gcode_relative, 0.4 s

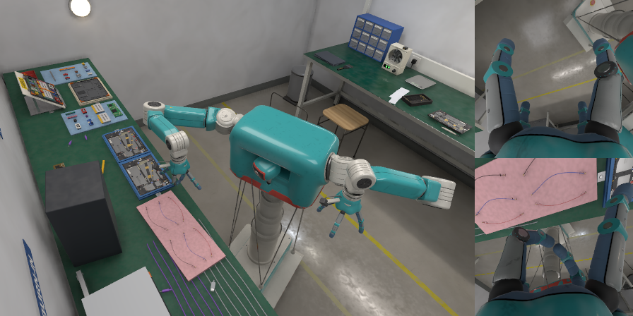R 364 -281 205, 0 0 -100, -99 -16 0, 3, tips 0 -8 111, 91 0 113, 0 8 111, -91 0 113. L 271 342 338, 0 0 -100, 0 -100 0, 126, tips 0 73 123, 73 0 123, 0 -73 123, -73 0 123. Base. Camera 1038 365 1181, -65 -37 -67, -55 83 7

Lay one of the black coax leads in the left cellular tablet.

T1 G91 G1 X-0.8 Y-0.7 Z-0.2 A0.0 B0.0 C0.0 S3.0
T2 G91 G1 X0.7 Y-0.2 Z-0.1
M100 (base) 8.0 0.1 0.1
